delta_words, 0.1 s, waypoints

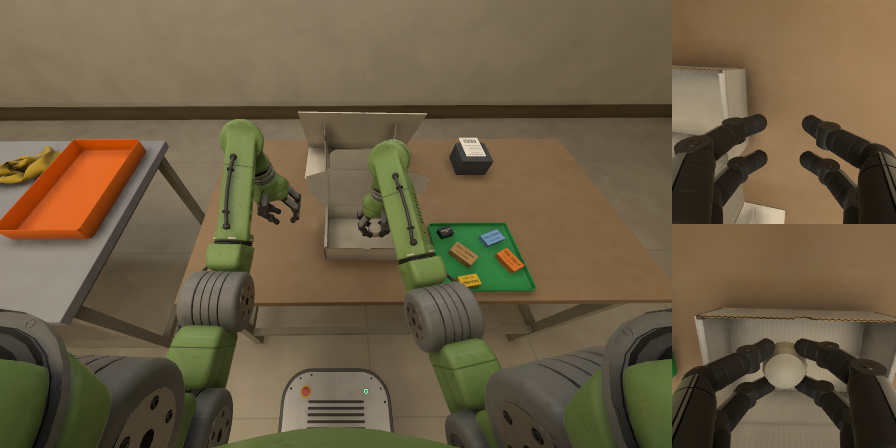R 113 612 409, 1 100 0, -100 1 -4, 16, tips 19 -15 146, 18 17 145, -18 17 146, -18 -16 146. L -143 575 432, 17 99 0, -99 17 0, 30, tips 19 23 147, 18 -23 147, -18 -23 146, -18 23 146. Base. Head 0 55. Camera 745, 0 82 57, 100 0 0

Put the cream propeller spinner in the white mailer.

R left 62 down 6 away 10 cw 3 close 15t499512495i500484494m500482493r500517493 L right 0 tipaway 0 open 1t500500500i500500500m500499500r500500500 E500500
